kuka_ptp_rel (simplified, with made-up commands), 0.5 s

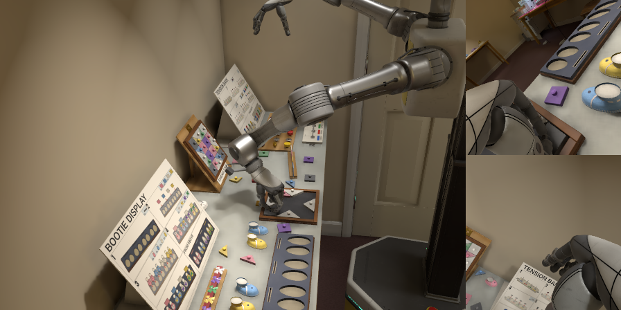R joints 103 43 -55 88 -109 98 -117, 625 -11 518, 5 0 -100, 100 0 5, 104, tips 9 -10 133, 25 112 135, 7 113 135, -11 113 131. L joints 71 59 -102 88 105 -90 -160, 520 436 22, -6 1 -100, 95 -30 -6, 0, tips 18 -39 122, 19 -63 124, 6 -47 75, -11 -44 67. Torso joints 768. Camera 195 1583 880, 32 -82 -47, -94 -33 -6

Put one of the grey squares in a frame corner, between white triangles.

R: PTP_REL {A1 0.01, A2 -0.05, A3 -0.02, A4 -0.08, A5 -0.02, A6 -0.02, A7 -0.04}
L: PTP_REL {A1 -0.36, A2 -0.40, A3 0.07, A4 -0.90, A5 -0.16, A6 0.05, A7 -0.49}
L: GRIP(1.5)
L: SET_thumb({thumb_x 0.0, thumb_y 3.1, thumb_z 0.9})
L: SET_index({index_x -0.1, index_y -2.6, index_z 0.4})
